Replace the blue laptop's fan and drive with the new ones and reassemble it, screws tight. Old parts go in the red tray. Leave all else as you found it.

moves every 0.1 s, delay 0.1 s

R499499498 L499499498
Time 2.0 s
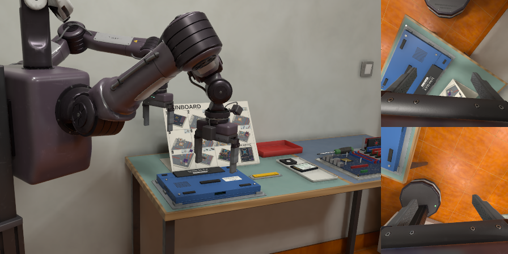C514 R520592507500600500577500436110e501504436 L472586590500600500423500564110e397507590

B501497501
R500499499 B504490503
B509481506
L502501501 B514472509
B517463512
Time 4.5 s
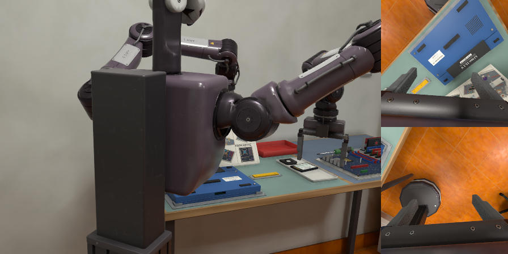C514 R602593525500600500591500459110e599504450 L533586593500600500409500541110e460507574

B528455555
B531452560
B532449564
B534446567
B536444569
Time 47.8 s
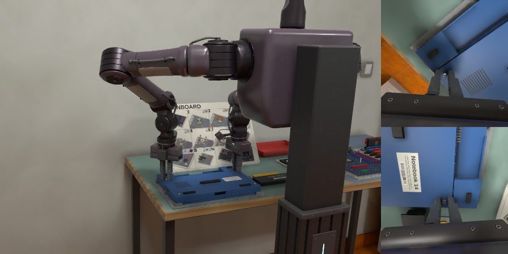C514 R549635614500600500461500592014e615538635 L480635586500600500590500457014e448525533

R502499499500551500500 L501499499500551500500
R501499500500550500500e498498500 L502499499500551500500e502493509
R501500500500551500500 L501499500500551500500
R501499500501551500500e501507498 L501499500500551500500
R502500499500547500486 L501500499500547500486
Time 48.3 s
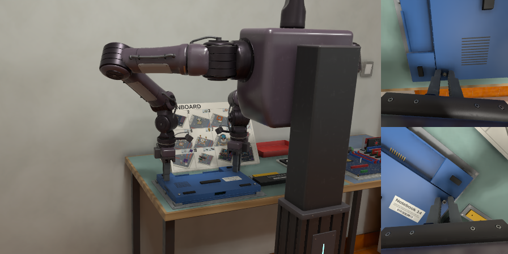C514 R549635614500600500555500583014e615539635 L480635586500600500515500401014e448522535

R501499499500529500500 L501499499500529500500
R501499499500511500500 L501499499500510500500
hold
hold
L501499499500500501500
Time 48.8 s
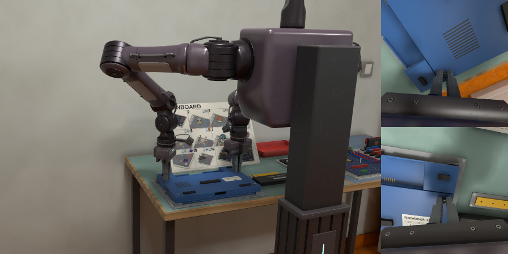C514 R549635614500600500581500558007e616542634 L481635586501600500479500402007e448521536

hold
hold
hold
R501500499500478500500 L501499499500478500500
R501500499500456500500e494488503 L501499499500457500500
R501500499500450500500 L501499499500450500500
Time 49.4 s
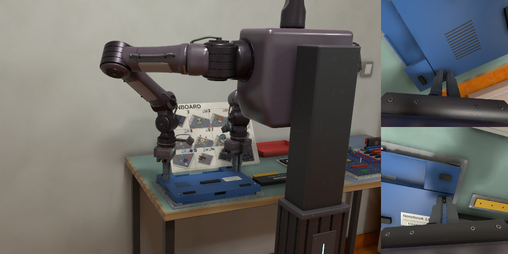C514 R549635614500600500573500569007e616542634 L481635586500600500492500400007e448521536

R501500499500450500500 L501499499500449500500
R501500499500449500500e493486503 L501499500500449500500e500504499
R501500499500449500500 L501499500500449500500
R501500499500449500500 L501499500500449500500
R501500499500449500500e494485502 L501499500500449500500
